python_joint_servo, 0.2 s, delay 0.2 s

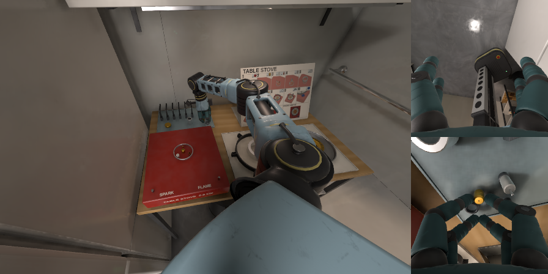R joints 81 57 -93 51 86 -88 53, 496 -535 878, -17 -10 -98, 52 -86 0, 14, tips 19 -16 131, 19 15 131, -19 6 131, -19 -8 131. L joints 76 142 -46 133 -61 109 -35, 156 459 1133, -5 7 -100, 83 -55 -8, 112, tips 19 66 131, 19 -66 131, -19 -66 131, -19 66 131. Torso joints 695. Base. Head -50 47. Camera 103 -61 1394, 44 -52 -74, -76 -64 0
right.servo_j([1.411, 0.997, -1.628, 0.888, 1.501, -1.531, 0.929])
right.gripper.move(0.014)
right.move_thumb(0.019, -0.016, 0.131)
right.move_index(0.019, 0.015, 0.131)
right.move_middle(-0.019, 0.006, 0.131)
right.move_ring(-0.019, -0.008, 0.131)
left.servo_j([1.332, 2.474, -0.807, 2.319, -1.067, 1.908, -0.602])
left.gripper.move(0.112)
left.move_thumb(0.019, 0.066, 0.131)
left.move_index(0.019, -0.066, 0.131)
left.move_middle(-0.019, -0.066, 0.131)
left.move_ring(-0.019, 0.066, 0.131)
torso.move(0.695)
base.move(0.000, 0.000, 0.000)
head.move(-0.870, 0.827)

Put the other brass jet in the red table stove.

right.servo_j([1.411, 0.996, -1.628, 0.886, 1.501, -1.531, 0.928])
right.gripper.move(0.000)
right.move_thumb(0.019, -0.007, 0.127)
right.move_index(0.019, 0.001, 0.125)
right.move_middle(-0.019, -0.007, 0.124)
right.move_ring(-0.019, 0.006, 0.124)
